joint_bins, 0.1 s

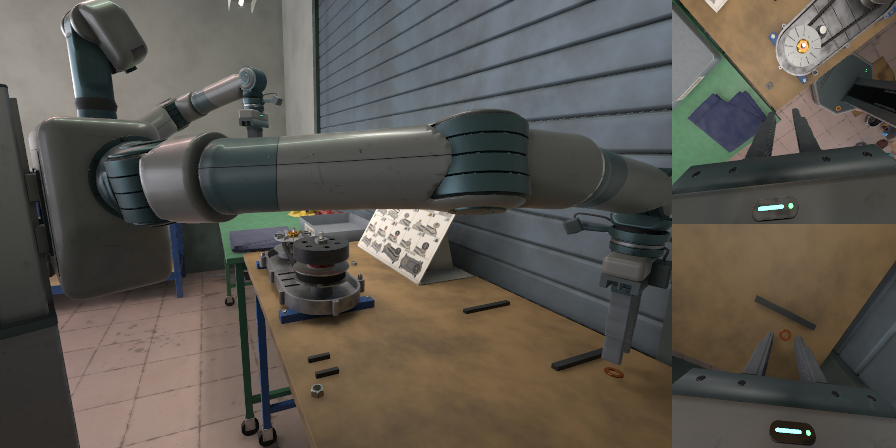R joints 101 64 -116 51 -76 81 80, 607 -724 866, 0 0 -100, 100 -9 0, 40. L joints 120 43 -89 108 118 -104 14, 519 227 1142, 0 0 -100, -80 -60 0, 31. Torso joints 627. Base. Camera -74 -775 1188, 67 71 -21, 73 -69 -1

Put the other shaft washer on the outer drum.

127 127 122 127 133 123 127 79 128 128 128 128 128 128 128 63 128 128 128 128
